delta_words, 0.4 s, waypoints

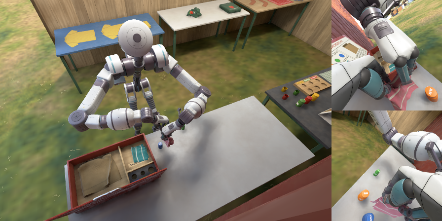R -22 1146 726, 2 99 -12, 92 3 40, 0, tips 20 49 154, 30 62 155, 5 64 155. L 15 1147 655, -5 100 -1, 91 5 40, 0, tips 22 -49 152, 30 -70 154, 6 -70 154. Base. Camera 1369, 0 78 62, 100 0 0

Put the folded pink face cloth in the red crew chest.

R right 0t504521493i500488495m501493497 L right 0 close 1t500487496i499509497m500504498 B497463501
